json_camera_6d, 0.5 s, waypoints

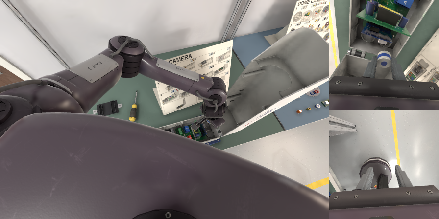R 524 398 427, 0 41 91, 18 90 -41, 50. L 226 46 697, 26 24 94, -52 -78 34, 31. Base. Head 20 66. Camera 1607, 0 -41 -91
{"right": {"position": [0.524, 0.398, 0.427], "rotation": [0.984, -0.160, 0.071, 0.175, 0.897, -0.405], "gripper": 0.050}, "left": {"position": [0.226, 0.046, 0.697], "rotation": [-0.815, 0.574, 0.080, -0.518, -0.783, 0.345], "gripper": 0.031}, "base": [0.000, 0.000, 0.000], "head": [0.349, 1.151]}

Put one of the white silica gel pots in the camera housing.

{"right": {"position": [0.523, 0.398, 0.426], "rotation": [0.984, -0.161, 0.070, 0.176, 0.897, -0.406], "gripper": 0.050}, "left": {"position": [0.226, 0.066, 0.745], "rotation": [-0.814, 0.574, 0.086, -0.515, -0.783, 0.347], "gripper": 0.021}, "base": [0.000, 0.000, 0.000], "head": [0.348, 1.151]}
